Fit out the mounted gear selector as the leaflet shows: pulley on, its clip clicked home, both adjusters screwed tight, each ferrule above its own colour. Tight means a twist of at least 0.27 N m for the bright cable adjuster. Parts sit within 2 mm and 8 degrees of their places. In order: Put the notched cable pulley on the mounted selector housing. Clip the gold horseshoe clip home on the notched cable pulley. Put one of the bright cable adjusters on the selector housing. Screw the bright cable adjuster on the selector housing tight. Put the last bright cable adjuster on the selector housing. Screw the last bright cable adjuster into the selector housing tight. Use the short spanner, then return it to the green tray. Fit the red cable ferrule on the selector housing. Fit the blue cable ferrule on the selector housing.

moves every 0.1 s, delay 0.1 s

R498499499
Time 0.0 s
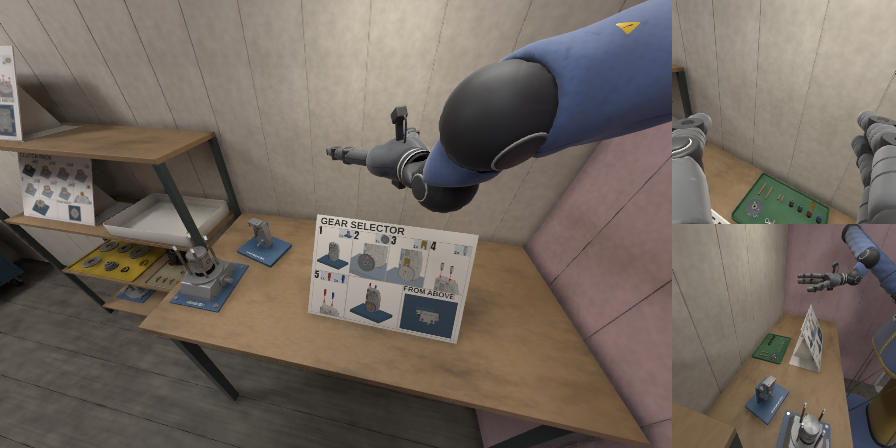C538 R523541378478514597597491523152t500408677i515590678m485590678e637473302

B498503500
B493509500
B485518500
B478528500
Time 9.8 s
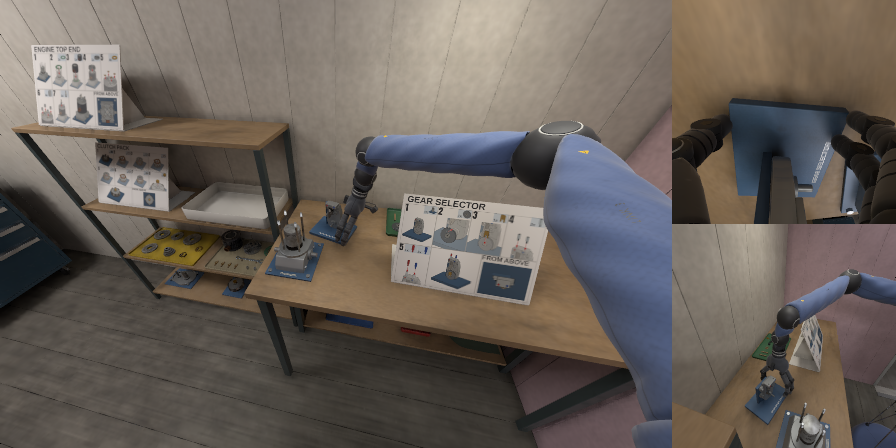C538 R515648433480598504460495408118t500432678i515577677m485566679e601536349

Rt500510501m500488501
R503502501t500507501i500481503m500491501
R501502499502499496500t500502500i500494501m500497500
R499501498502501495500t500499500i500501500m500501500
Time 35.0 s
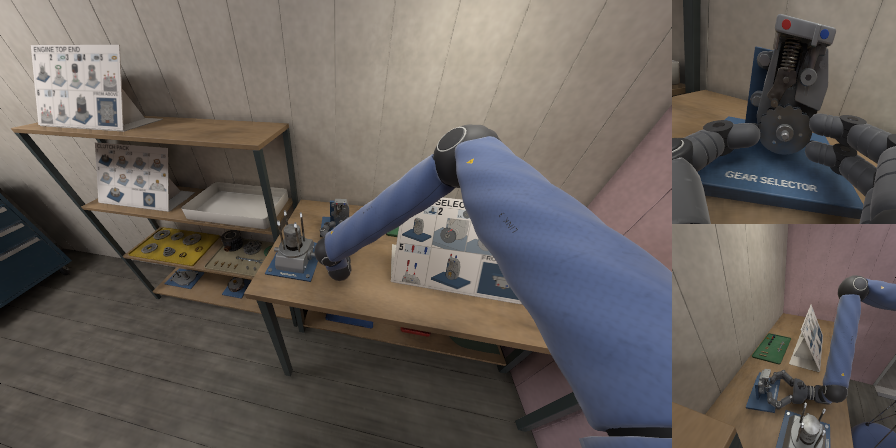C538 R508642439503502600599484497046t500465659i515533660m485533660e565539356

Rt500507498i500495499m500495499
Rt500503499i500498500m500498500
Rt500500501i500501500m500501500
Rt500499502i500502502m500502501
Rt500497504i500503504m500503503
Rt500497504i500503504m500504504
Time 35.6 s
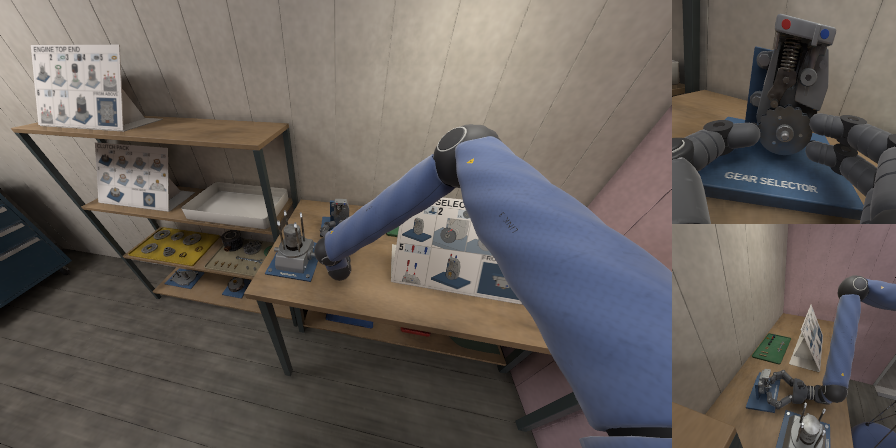C538 R508642439503502600599484497047t500464660i515535661m485534660e565539356

Rt500499501
Ri500501501
R499499498t500500499
R499499493m500500501
R499498487t500499501
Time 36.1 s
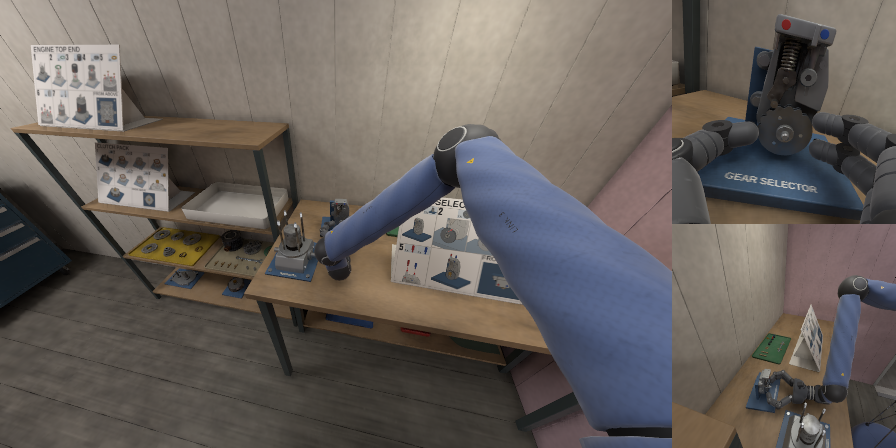C538 R508642439503502600599484497052t500463662i515537664m485538664e566539356

R499495482t500499501
R499493480t500499501
R499494485
hold
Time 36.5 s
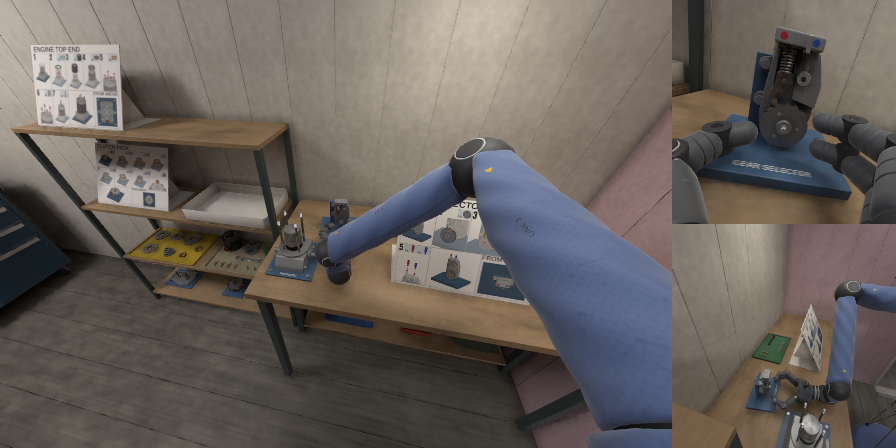C538 R508641432504503600599484497053t500462663i515537664m485538665e577546355

hold
hold
R505491490500500500500t500499502i500503504m500502504
R511481483498500500500t500493511i500507512m500506511
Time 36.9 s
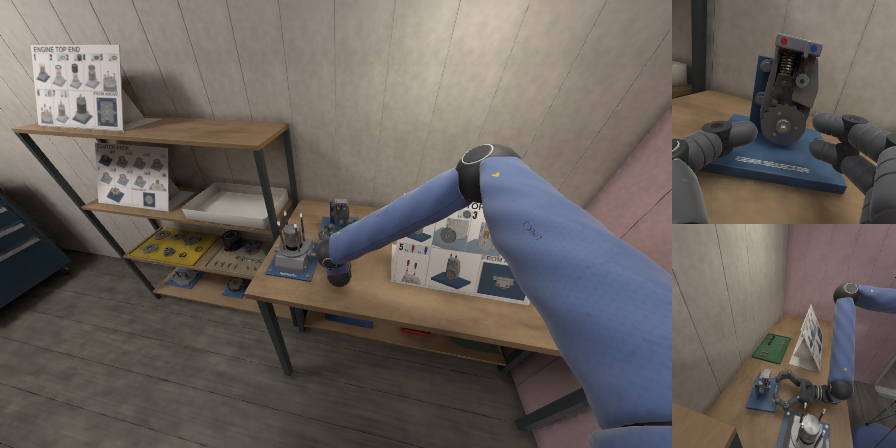C538 R507640431503502600599484497054t500461663i515537664m485538665e579548355

R511465486491500500500i500506511
R504450492485500500500i500505508m500505508e524440489
R499442496482500500500m500502503e516421486
R498445498482500501500e513417481
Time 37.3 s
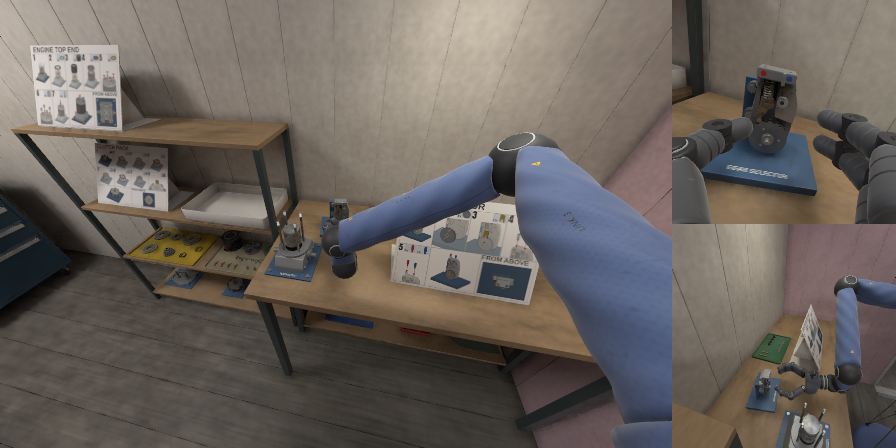C538 R511628426504514599599484499068t500454674i515545676m485544676e593539352

R503445502482499500500e520418474
R512444508481498500500t500499500e539431466
R525447515482496500500e556449461
R536456521486494500500
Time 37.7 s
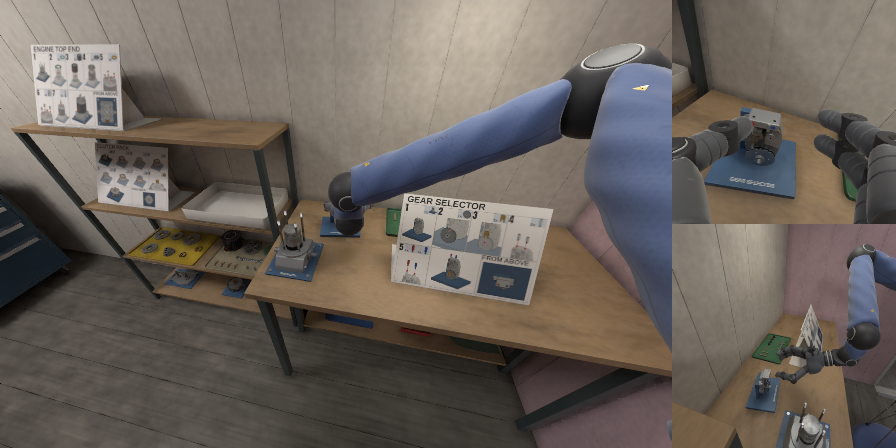C538 R515606427503538592599484503069t500454675i515546677m485546677e603507342

R546468527490493500500
R552479530494493500500
R554488530497492500500
R555494528498492500500
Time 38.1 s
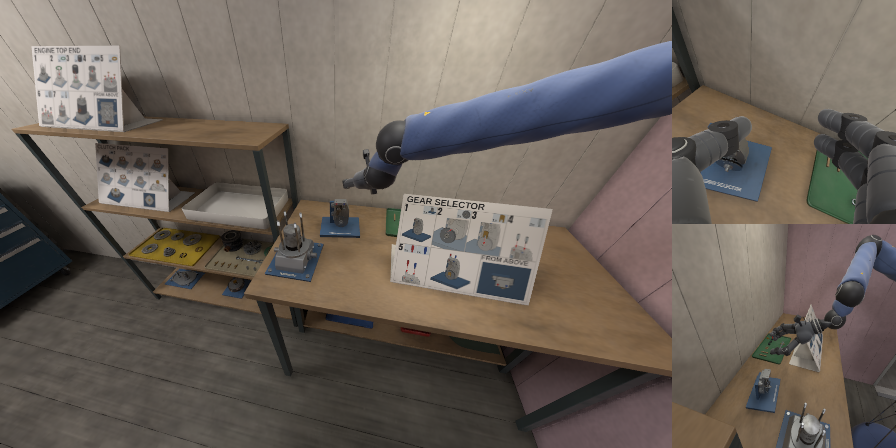C538 R531593438497552585598485513070t500453675i515546677m485546677e627499327

R557498525498492501500
R558502522497492501500e545517470
R560507518495492500500
R561511514493491500500
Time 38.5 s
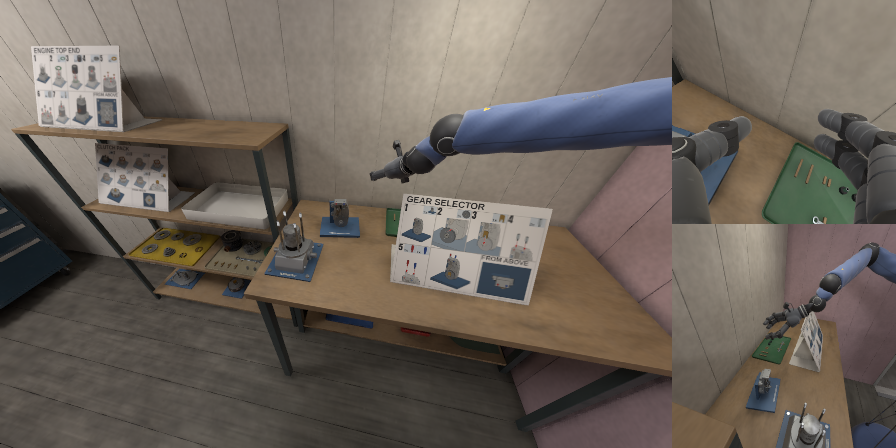C538 R554592448487556582596486524070t500453675i515546677m485545677e647505315

R561515510492491501500
R560518506491491501500
R559521502489491501500e519514485
R556522499488491501500e513510489
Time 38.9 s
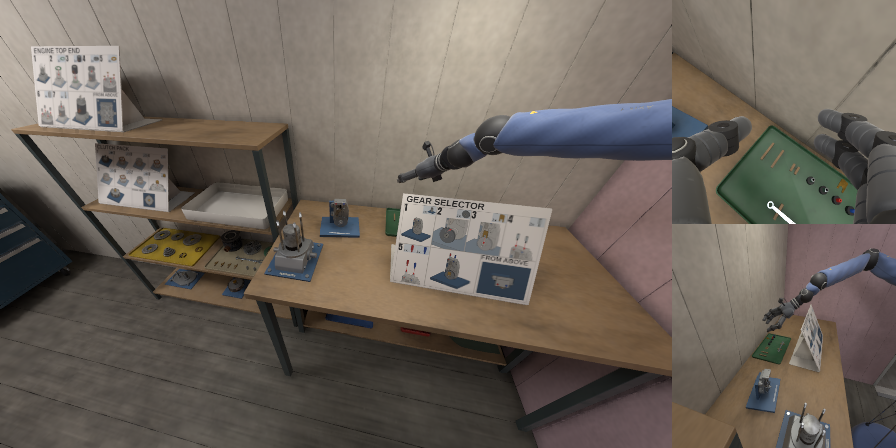C538 R580599453477565573592490538070t500453675i515546677m485545677e659511305

R555524497488492501500e509511494
R554524497488492502500e505513500
R553528496488491502500e501515505
R549533497489491502500e495514512
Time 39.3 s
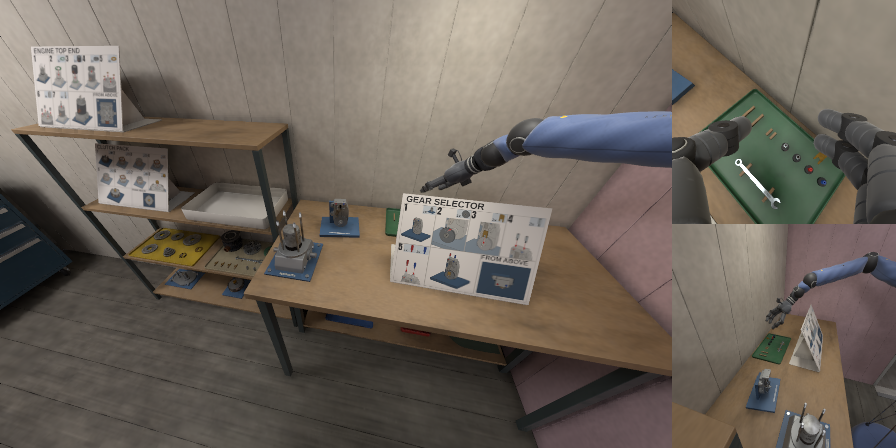C538 R603610452467575557587500550070t500453675i515546677m485545677e664515302

R538542497492494501500e491513516
R521548499495497500500e490517518
R508548501e491522518
R503536506500500500500e492521516
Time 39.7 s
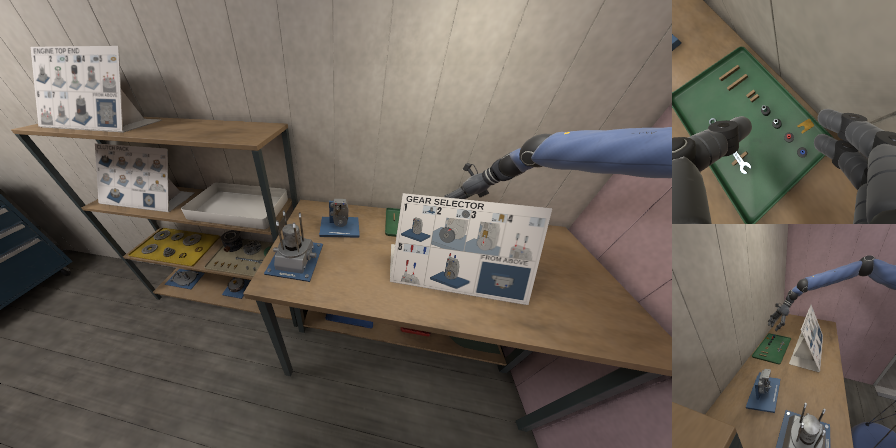C538 R619627451460581543581509558070t500453675i515546677m485545677e661520306

R502522506e494517512
Re496511508
R499500500
hold
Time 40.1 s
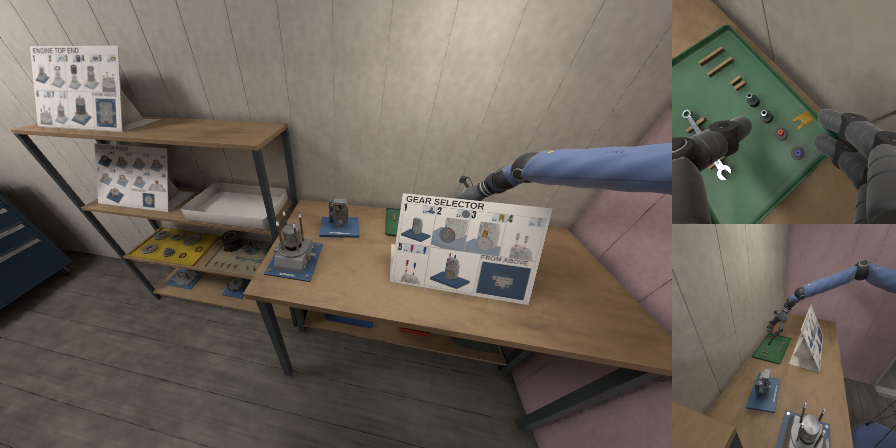C538 R620638453460581543581510558070t500453675i515546677m485545677e659525310

hold
R491502504
R483506508
R477509510499501500500
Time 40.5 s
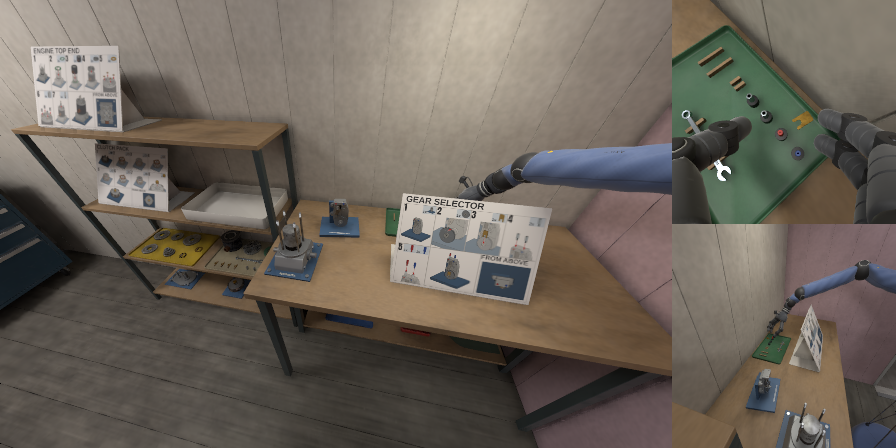C538 R620638454460581543581509558070t500453675i515546677m485546677e658525311

R478509510
R484509507
R492510503
R497508500
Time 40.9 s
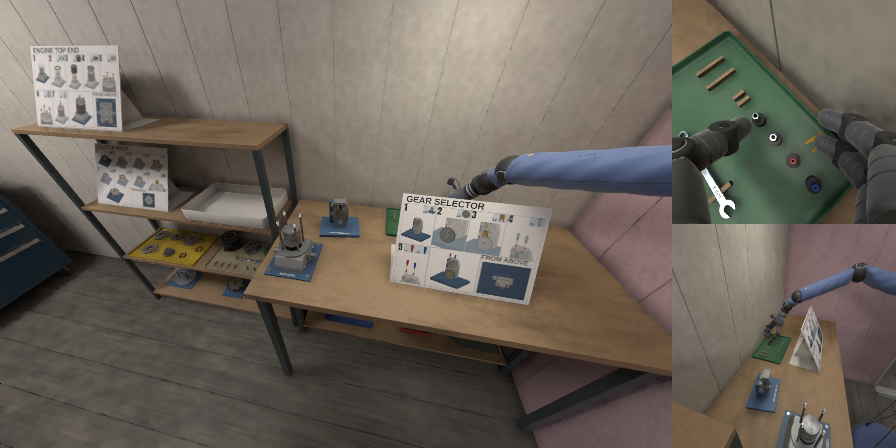C538 R612643458460581543581510557070t500453675i515546677m485545677e654528316

R498505499
R497503499
R494502499
R490502499
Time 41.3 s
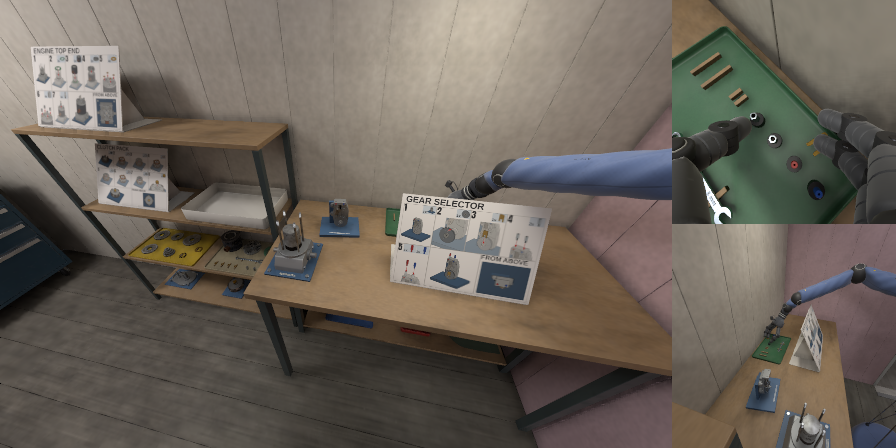C538 R611646458461581543582509557070t500453675i515546677m485545676e654530317

R487502499
R485502499
R484502499
R482502500498500501500m500498501
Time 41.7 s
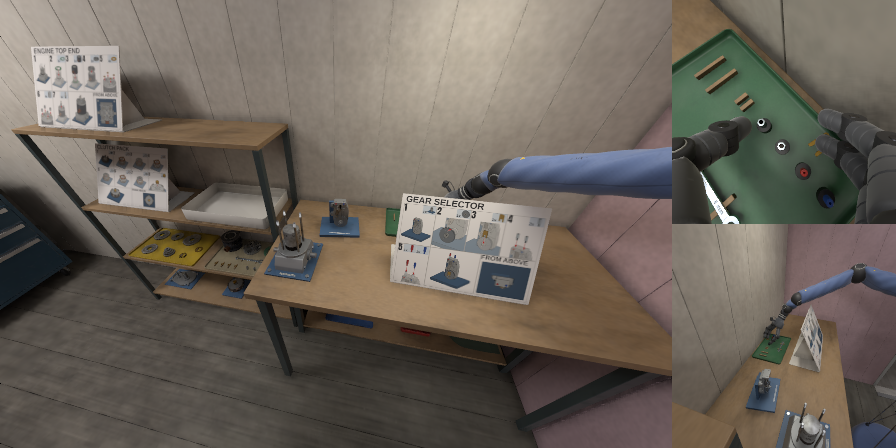C538 R608646458461581544582508557071t500453675i515546677m485547676e653529318

R481502501498500500500m500497501
R479502502497500500500
R479502502497500499500m500496501
R479503502497499499500
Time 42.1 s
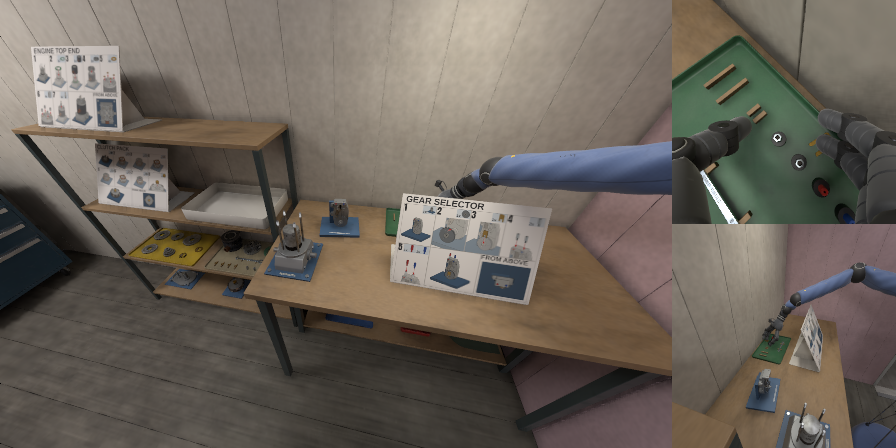C538 R601646459463582542582508556071t500453675i515546677m485548676e649528321

R480503502497499499500m500496501
R479502502497500500500m500496501
R479503502497500500500m500496501
R479503502497499499500
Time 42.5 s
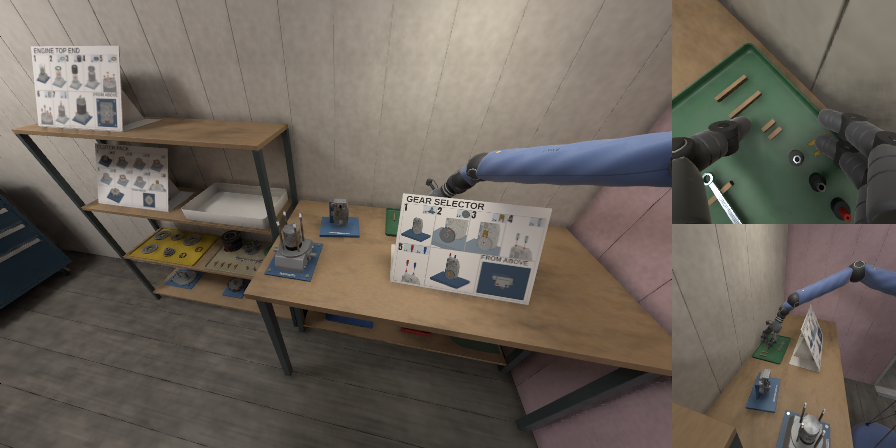C538 R594646460465585540582508556070t500453675i515546677m485546677e644527325

R479503502497499499500
R479503502497500499500
R479503502497500499500
R479503502497500499500
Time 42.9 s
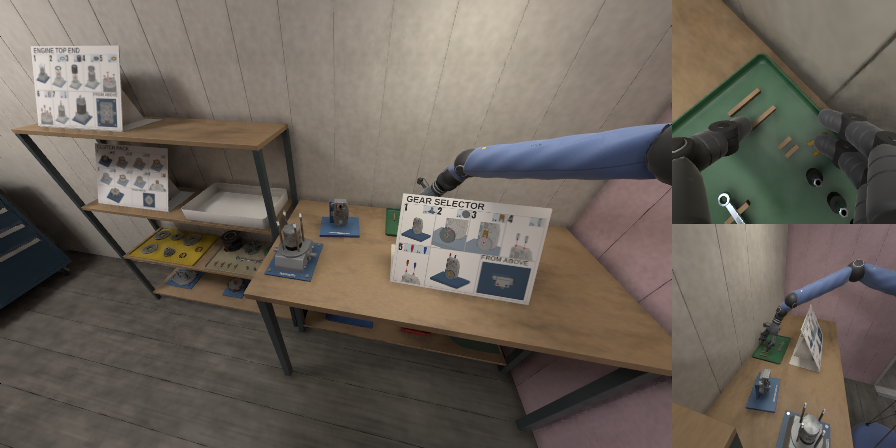C538 R586646462468587537583507556070t500453675i515546677m485546677e637525330

R479503502497499499500m500497500
R479503502497499499500
R480503502497500500500
R486502501
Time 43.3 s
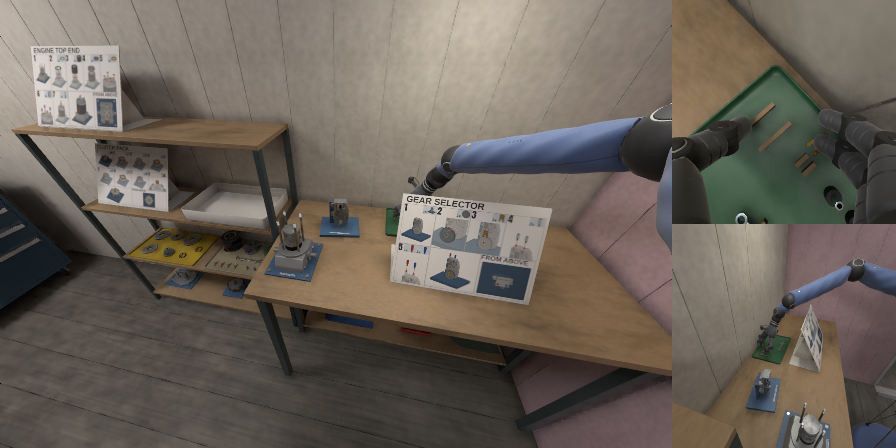C538 R579646463471589534583506556070t500453675i515546677m485545677e630524334

hold
hold
Rm500499501
hold
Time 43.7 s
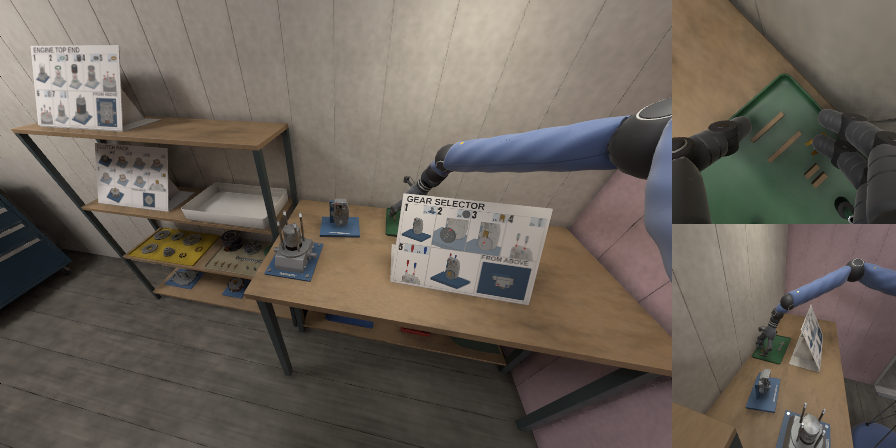C538 R576646464471590533583507555069t500453675i515546677m485543676e628524335

Rm500501501
R499502497
R497502492499500500500m500502501
R495502486m500502501
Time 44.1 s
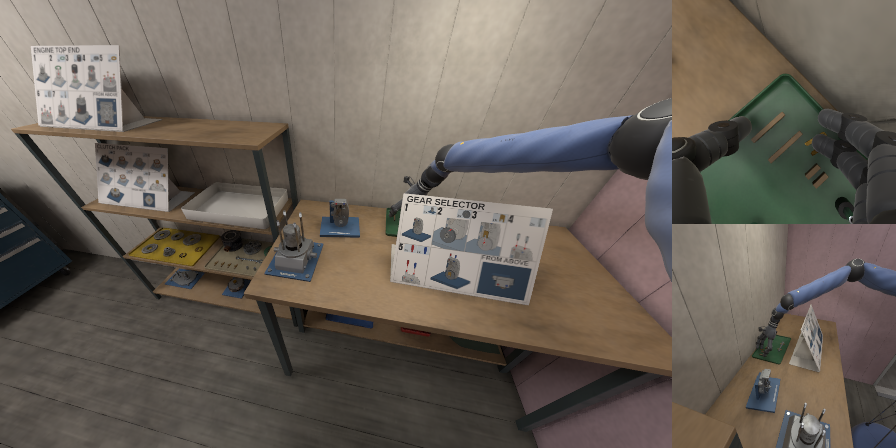C538 R576646463471590533583507556069t500453675i515546677m485544677e628524335

R494502482498500500500
R495502481498500500500
R495503481498500500500m500499500
R495503481498500500500
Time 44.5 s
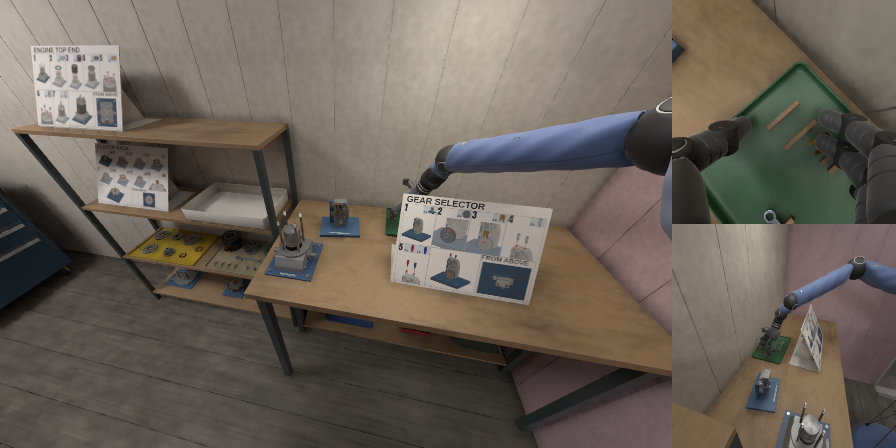C538 R574646457472590532583506556071t500453675i515546677m485547677e630521333

R498503482498500500500
R500502482497500500500
R504502482m500497500
R507502484
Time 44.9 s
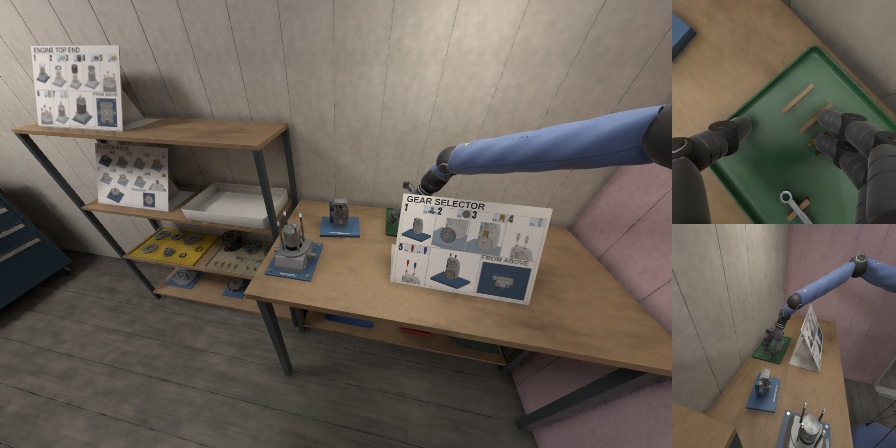C538 R573646450473591530583506556071t500453675i515546677m485547677e633519331

R512502488
R515502491498501500500m500499501
R516502492m500501501
R514500493m500503501
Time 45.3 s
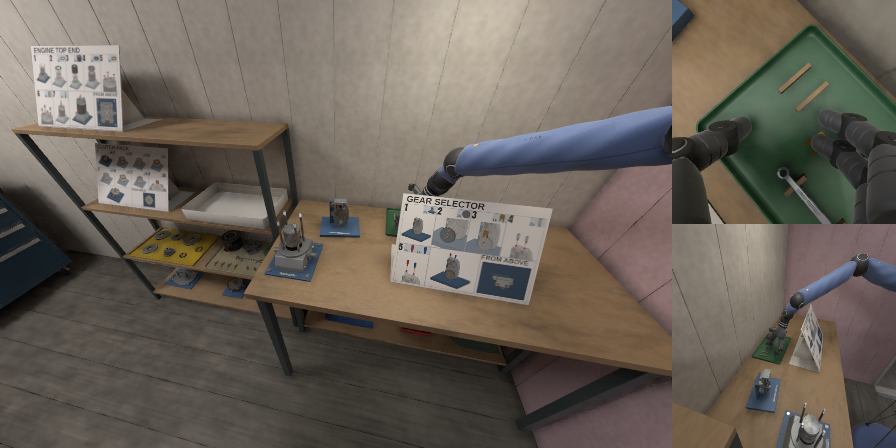C538 R579646446474592530583506555068t500453675i515546677m485541676e637517328

R510491495498502500500m500505502
R505483498496505500500t500503495i500496494m500501494
R504485502491515500500t500508490i500488483m500491483
R508495503485526499500t500512484i500488484
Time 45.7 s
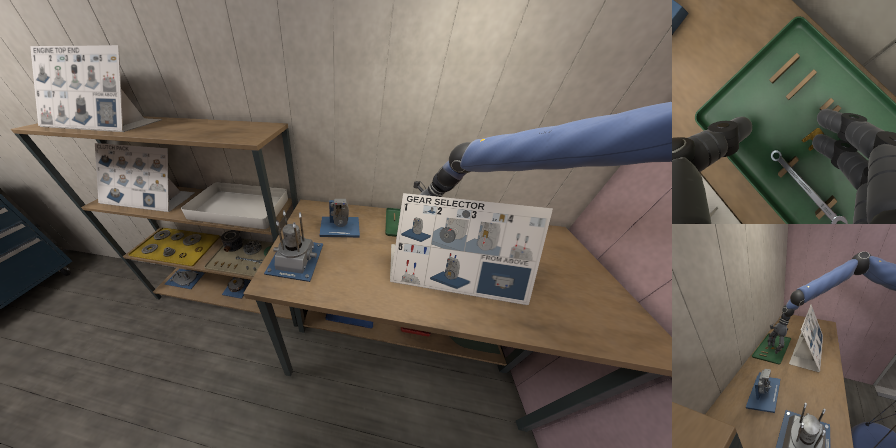C538 R583643445475593527586508550065t500455672i515543674m485542674e638515326

R510503504482533497500t500511488i500490489m500490489
R511506505482536495500t500507493i500490497m500490497e463520529
R511506505484536494500i500494499m500493499e462527530
R511506503485534493500t500502500i500495500m500495500e458526529
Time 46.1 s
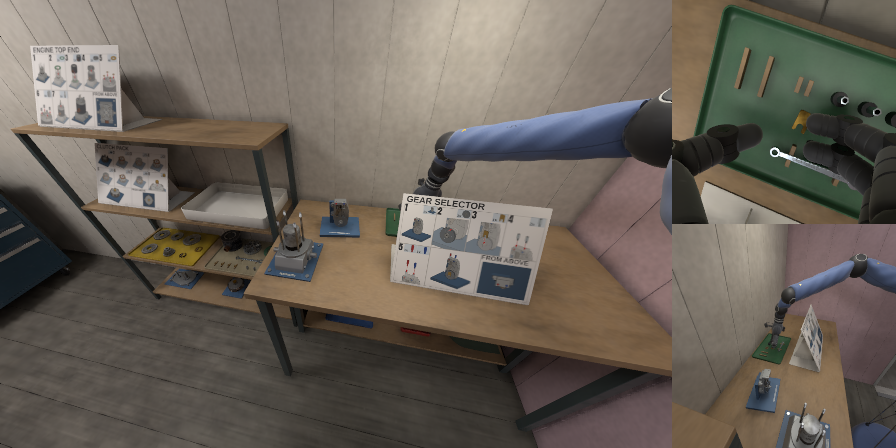C538 R588644446488599513599511502038t500468659i515529660m485529660e628518333

R508504502489528493500t500505500i500496500m500495500
R505503501492521493500t500506500m500496500
R503501500495511495500t500503500i500500499m500500499
R500499500498504498500t500504499i500498499m500499499
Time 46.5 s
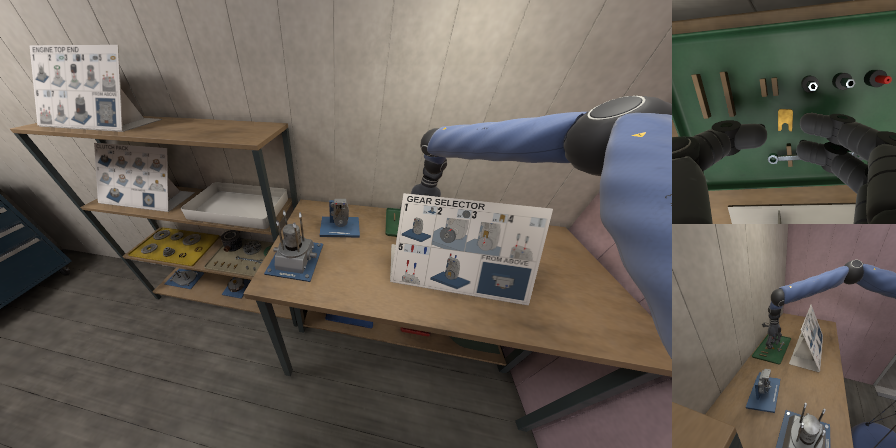C538 R592646447499600501594501465029t500473658i515524660m485524660e615525342

Rt500499500i500499500m500499500
Rt500501499i500497500m500497500
Rt500501501i500499501m500499501
Rt500503500i500499500m500499500
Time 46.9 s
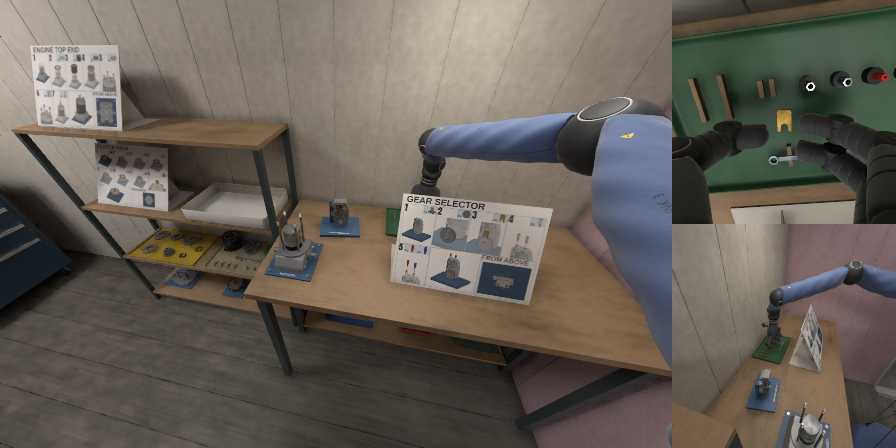C538 R592646447500600500593500463026t500474658i515523660m485522660e612526343

R499500499500499499500t500500501m500501500
R499506498500496499500t500501500i500501500
R499513497500493500500
R499515497500494500500
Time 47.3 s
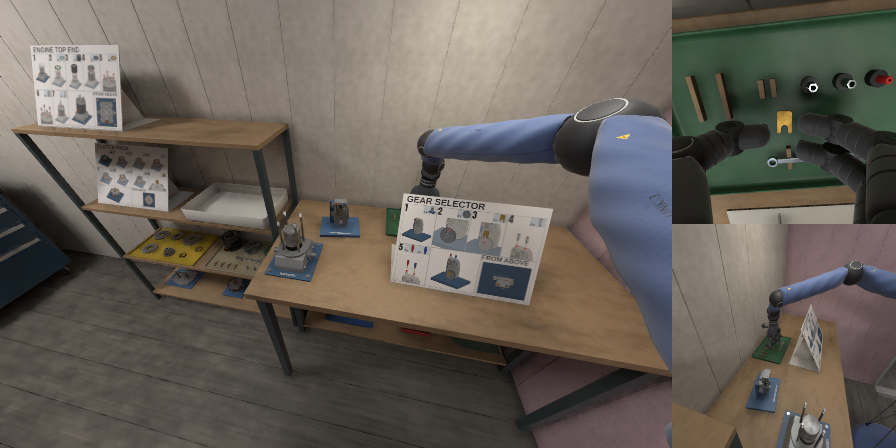C538 R592648447500600500594500467025t500475659i515523660m485523660e612526343

R500512498e500517503
R499508499501499500500e501518503
R499505499e500516503
R499502499e498512503
